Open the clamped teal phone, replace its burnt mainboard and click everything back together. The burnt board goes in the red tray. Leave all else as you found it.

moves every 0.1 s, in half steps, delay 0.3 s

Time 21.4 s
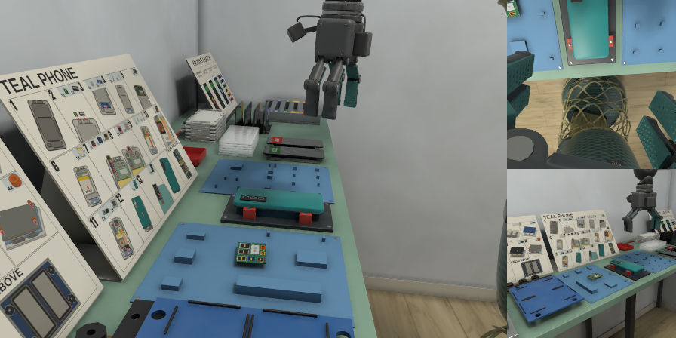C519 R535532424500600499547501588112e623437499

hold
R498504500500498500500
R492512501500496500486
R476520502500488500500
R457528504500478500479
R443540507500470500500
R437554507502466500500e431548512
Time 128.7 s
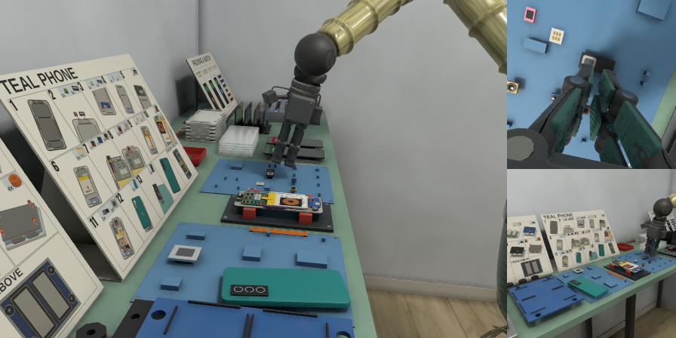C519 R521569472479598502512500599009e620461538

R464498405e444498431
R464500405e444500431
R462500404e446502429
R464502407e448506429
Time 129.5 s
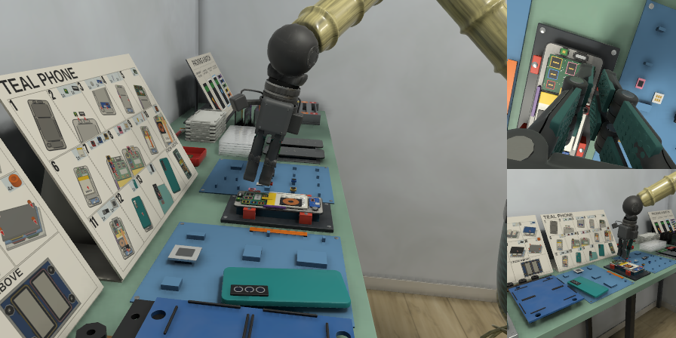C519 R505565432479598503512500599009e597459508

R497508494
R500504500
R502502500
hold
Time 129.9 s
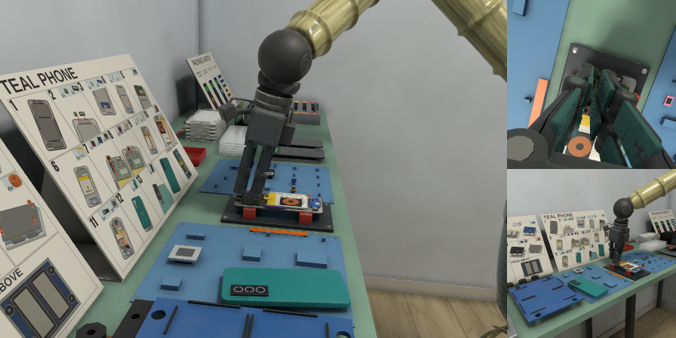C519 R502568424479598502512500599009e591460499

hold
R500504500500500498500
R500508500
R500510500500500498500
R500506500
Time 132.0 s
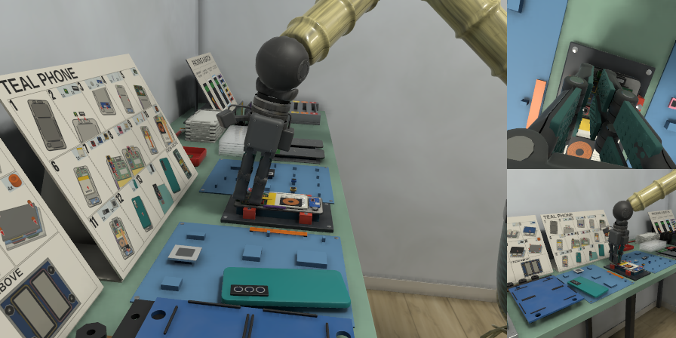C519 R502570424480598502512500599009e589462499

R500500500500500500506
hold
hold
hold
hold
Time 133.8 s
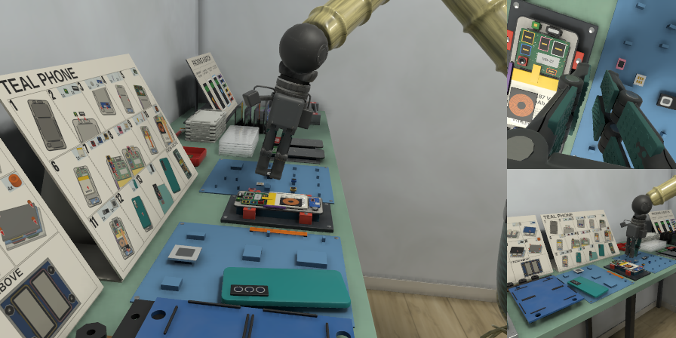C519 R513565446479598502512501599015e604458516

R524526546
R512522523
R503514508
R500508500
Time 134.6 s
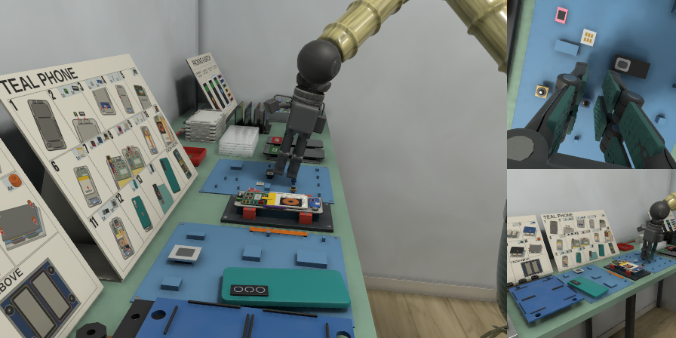C519 R522572464479598502513501599018e616459531

R500508500500502500500
R500510500
R500508500
R500506500
hold
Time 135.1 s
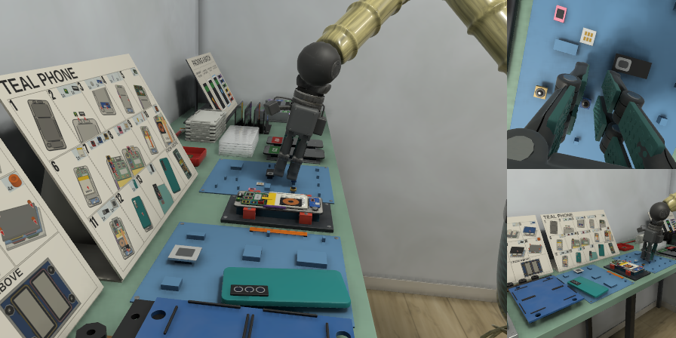C519 R522573464479598502514501599018e615459531

hold
R500500500500500500489
hold
hold
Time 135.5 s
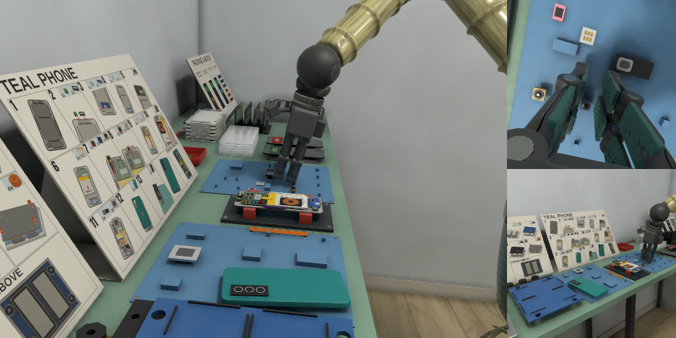C519 R522574464479598502514501599018e614459531

hold
hold
hold
R500494498
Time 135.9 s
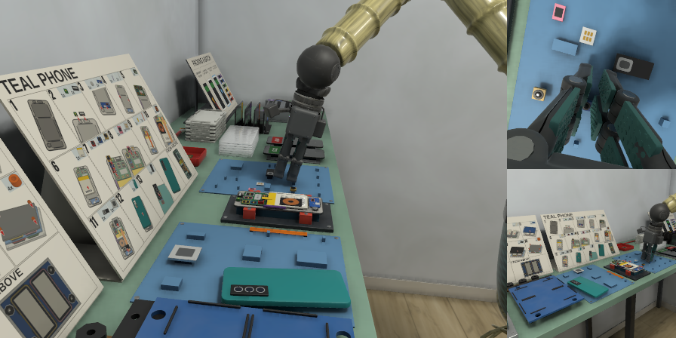C519 R522575465479598502514501599010e614459531

R500488498
R498480496
R493476487e500496496
R481472466e486496481
R469472443e469494461
R458476426e455494444
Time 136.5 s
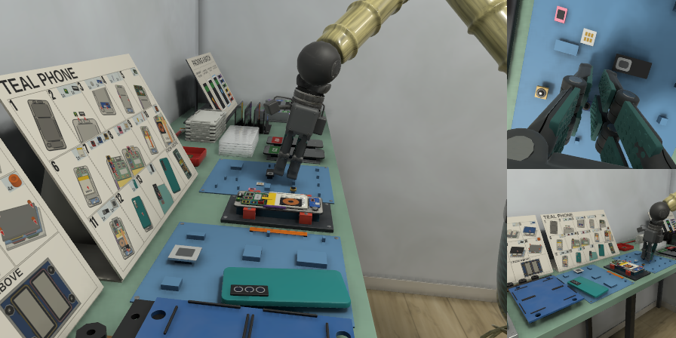C519 R522572464479598502514501599010e615459531

R453480414e447498435
R452490409500498500500e442504433
R451496411e442508431
R451502413e444510431
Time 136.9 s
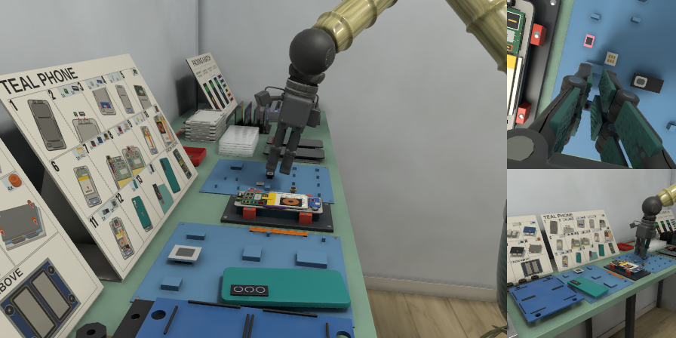C519 R516566453479598502514500599010e609458523

R455504418e449514435
R464508435500498502500e460514448
R476512456e473512466
R488510479
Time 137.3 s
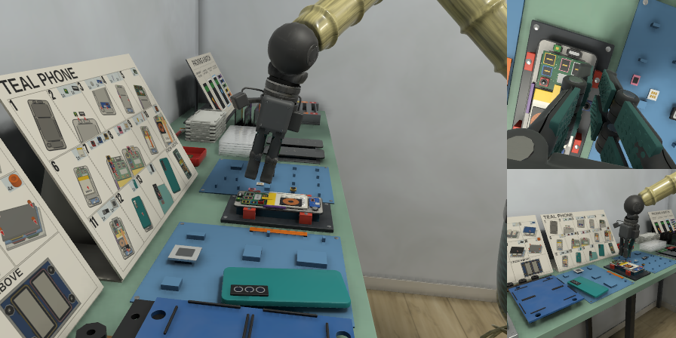C519 R506565434480598503513500599010e597459508

R497506494
R500504500
hold
hold
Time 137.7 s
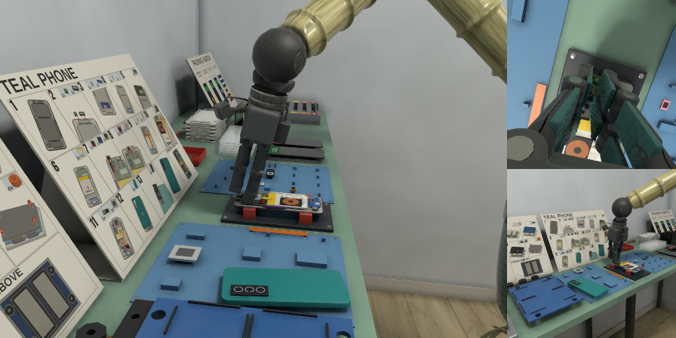C519 R500567424480598503512500599010e590462499

hold
R500504498
R500510496
R500510498
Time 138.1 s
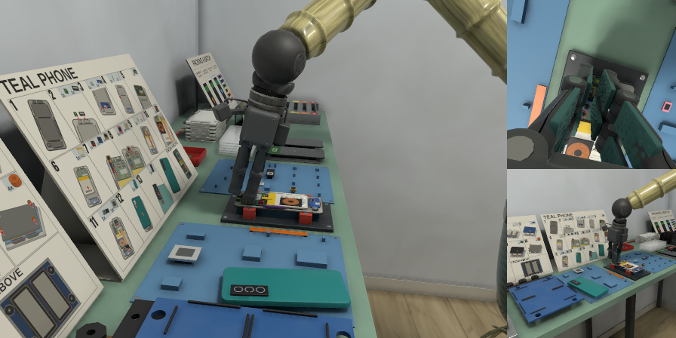C519 R500568424479598502512500599010e590462499

R500506500
R500506498
R500508498
R500510498
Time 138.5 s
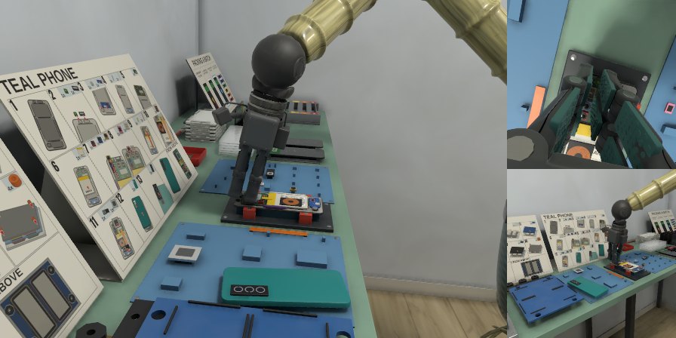C519 R500569424479598503512500599010e589462498

R500514498
R500516498
R498516498
hold
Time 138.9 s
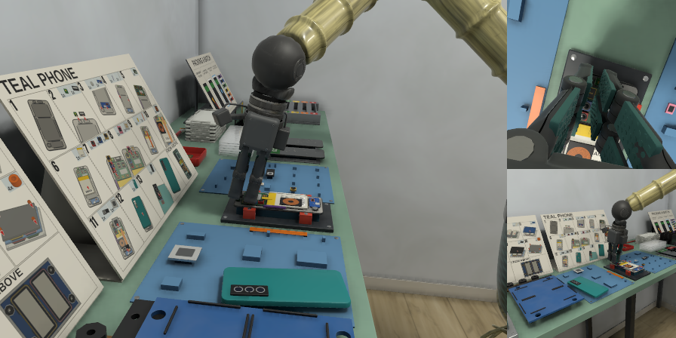C519 R500570424479598502512500599010e589462498

R498516498
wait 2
R498512498
R498506498
R498502498
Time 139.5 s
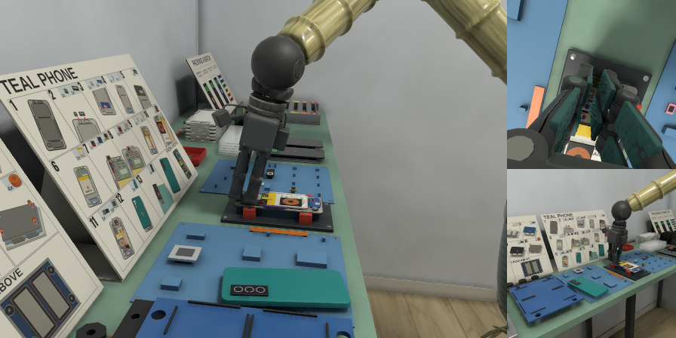C519 R500570424480598503512500599010e589463498

R498498498
hold
hold
hold
R498500498498500500510
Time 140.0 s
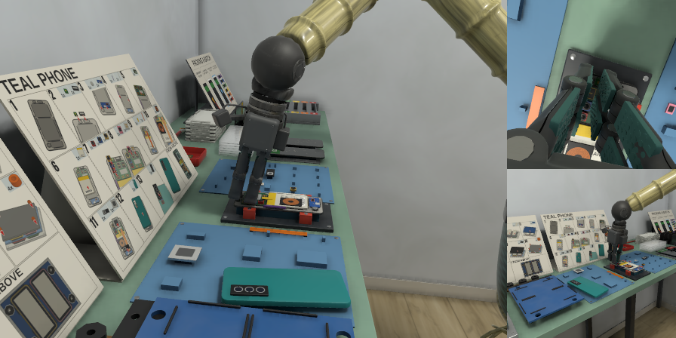C519 R500570424480598503512500599010e589462498

R498500498498500500507e497504508
Re497504506
hold
hold
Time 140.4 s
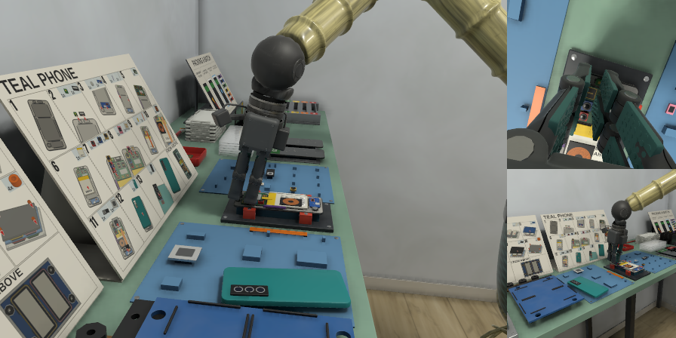C519 R500570424480598502512500599020e589462498

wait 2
R502496500
R502492500
R502486500
R505482506
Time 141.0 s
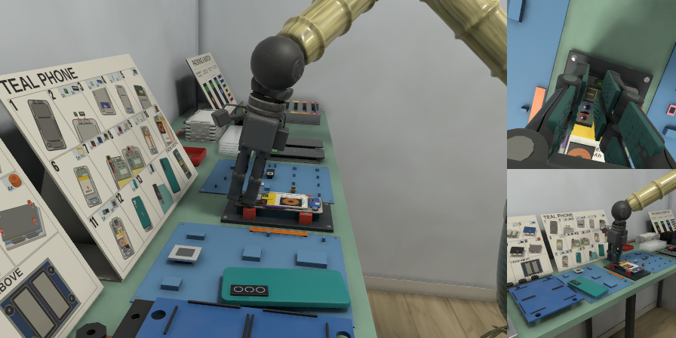C519 R499570424480598502512501599018e589463499

R520480526e524488526
R534482545e536484543
R548488566e549482556
R558498577e559482565
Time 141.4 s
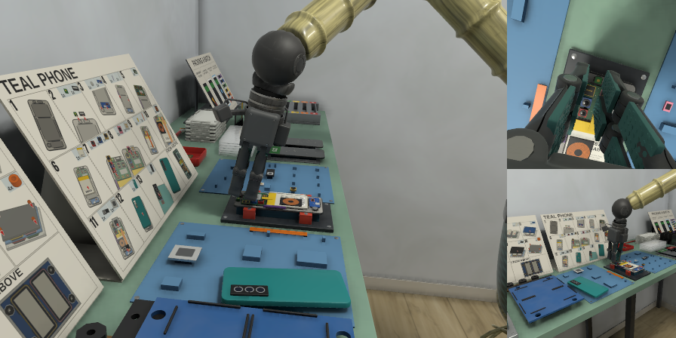C519 R500567424480598502512500599018e590461500

R561510580500500500500e558488567
R560518575e553492563
R547524560e538498549
R533526541e523502532
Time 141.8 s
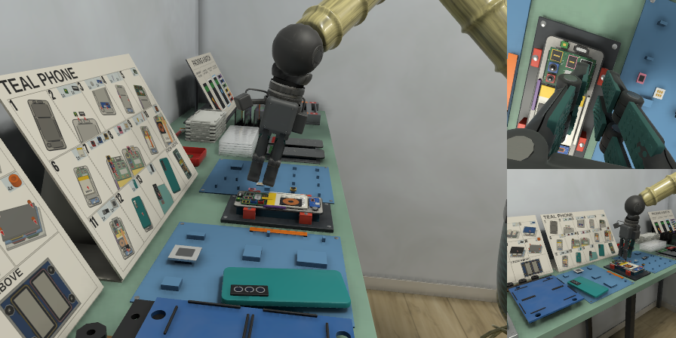C519 R510565437479598502512501599018e600458511

R516522521e509504515
R505516506e498502502
Re496502498
hold
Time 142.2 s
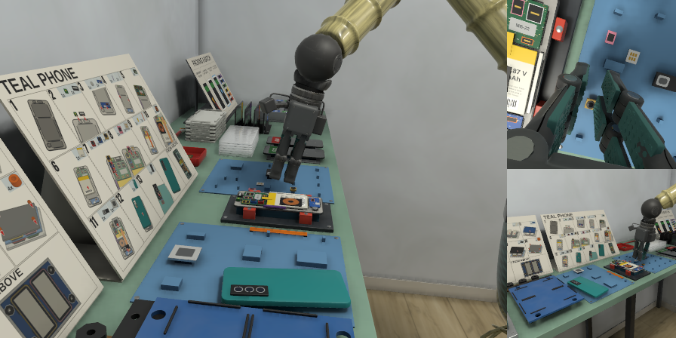C519 R520570450479598502512501599018e609457522

R500500500
hold
hold
R500506500500502500500
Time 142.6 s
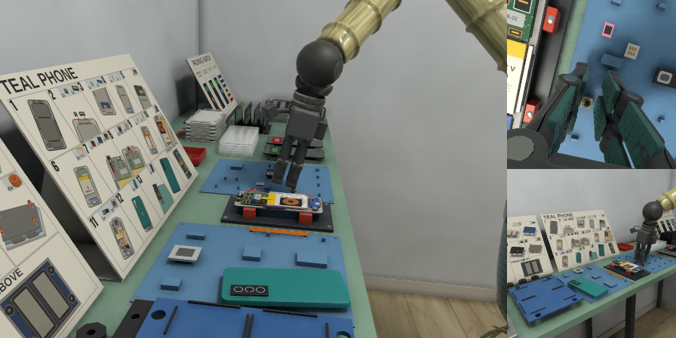C519 R521572451479598502512501599018e609457522

R500510500
R500510500500502500500
R500508500
R500506500
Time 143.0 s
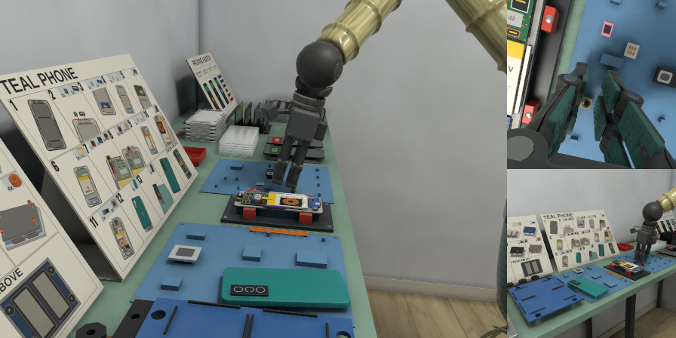C519 R521573451479598502513501599018e609457522

hold
hold
R500500498500500502490
hold
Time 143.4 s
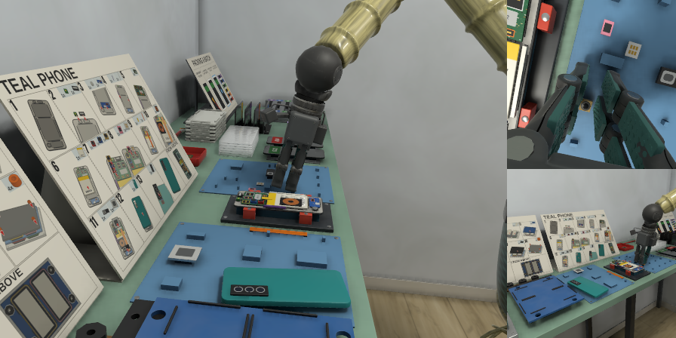C519 R521574452480598502513501599018e608458521

hold
hold
hold
hold
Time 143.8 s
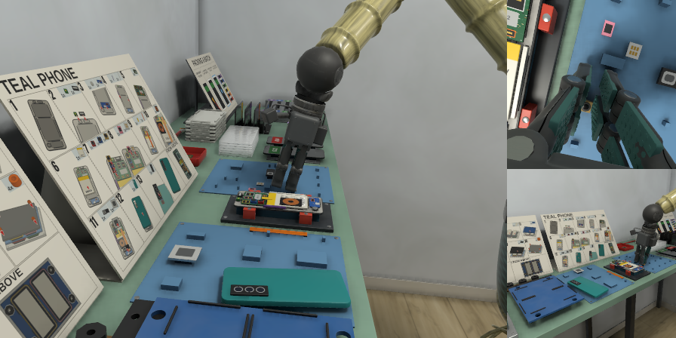C519 R521575451479598502513501599012e608457521

R500494500
R500488500
R496480496e502500502
R491474489e498500498
R473472470e484500481
R456470450e465502461
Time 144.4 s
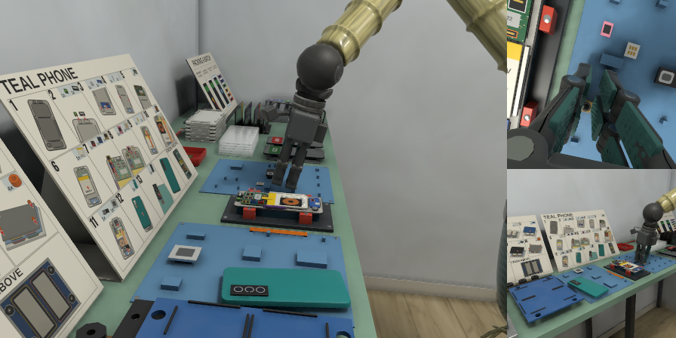C519 R521573451479598502513501599012e609457521

R441476435e451506446
R434484428500498500500e443512439
R432494424500498500500e439520435
R434500428e443522437
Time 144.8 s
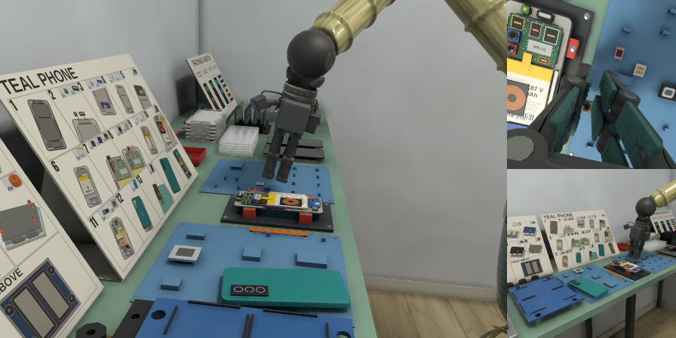C519 R514567444479598502513501599012e605457518

R449506441e454520450
R465510461e469516465
R482512480
R495510494
